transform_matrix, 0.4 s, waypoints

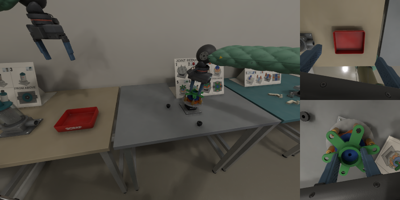R 719 -155 139, 0 -1 -100, 62 78 0, 43. L 555 523 343, 0 1 -100, 11 -99 -1, 110. Base. Camera 146 19 451, 80 15 -58, 19 -98 0
right matrix: -0.783 0.622 0.000 0.719 0.622 0.783 -0.005 -0.155 -0.003 -0.004 -1.000 0.139; gripper: 0.043
left matrix: 0.994 0.110 0.001 0.555 0.110 -0.994 0.006 0.523 0.001 -0.006 -1.000 0.343; gripper: 0.110
base: 0.000 0.000 0.000

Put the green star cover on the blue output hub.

right matrix: -0.783 0.622 -0.001 0.720 0.622 0.783 -0.006 -0.154 -0.003 -0.005 -1.000 0.129; gripper: 0.033
left matrix: 0.994 0.110 0.001 0.554 0.110 -0.994 0.005 0.523 0.001 -0.005 -1.000 0.343
